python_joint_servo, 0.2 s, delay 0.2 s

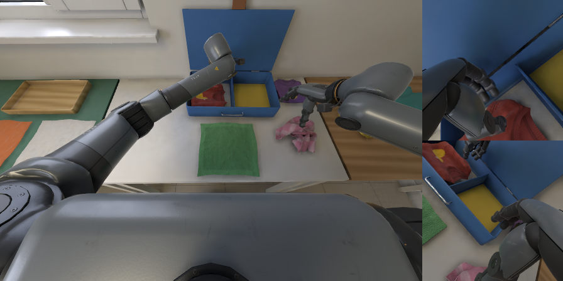R joints -42 93 30 144 63 -48 39, 437 -295 172, 0 0 -100, 96 27 0, 96, tips 17 -13 122, 29 106 123, 6 107 125, -18 107 121. L joints 58 13 -52 71 23 -74 56, 693 -44 103, 0 0 -100, -100 6 0, 34, tips 17 -23 123, 26 -73 125, 6 -74 124, -15 -76 121. Torso joints 617. Base. Head 0 63. Camera 113 0 572, 45 0 -89, 0 -100 0
right.servo_j([-0.734, 1.616, 0.520, 2.505, 1.099, -0.832, 0.674])
right.gripper.move(0.096)
right.move_thumb(0.017, -0.013, 0.122)
right.move_index(0.029, 0.106, 0.123)
right.move_middle(0.006, 0.107, 0.125)
right.move_ring(-0.018, 0.107, 0.121)
left.servo_j([1.015, 0.235, -0.908, 1.238, 0.409, -1.296, 0.976])
left.gripper.move(0.034)
left.move_thumb(0.017, -0.023, 0.123)
left.move_index(0.026, -0.073, 0.125)
left.move_middle(0.006, -0.074, 0.124)
left.move_ring(-0.015, -0.076, 0.121)
torso.move(0.617)
base.move(0.000, 0.000, 0.000)
head.move(-0.002, 1.099)

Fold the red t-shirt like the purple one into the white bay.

left.servo_j([1.054, 0.182, -0.935, 1.129, 0.400, -1.281, 0.991])
left.gripper.move(0.040)
left.move_thumb(0.017, -0.019, 0.123)
left.move_index(0.026, -0.075, 0.125)
left.move_middle(0.006, -0.075, 0.125)
left.move_ring(-0.016, -0.075, 0.121)
